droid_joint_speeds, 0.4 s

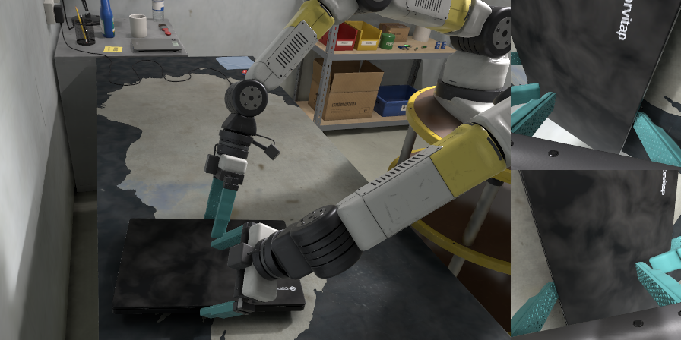R joints -4 71 9 62 10 27 4, 821 64 762, 31 40 -86, 7 90 44, 110. L joints 28 76 25 53 15 39 -51, 851 202 762, 42 -54 -73, 33 84 -44, 110. Camera 989 710 1323, -30 -79 -54, -95 30 9

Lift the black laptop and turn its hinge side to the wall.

[-0.02, -0.09, -0.02, 0.03, 0.00, 0.05, 0.04, 0.00, 0.00, -0.10, 0.00, 0.07, 0.00, 0.01, 0.05, 0.00]
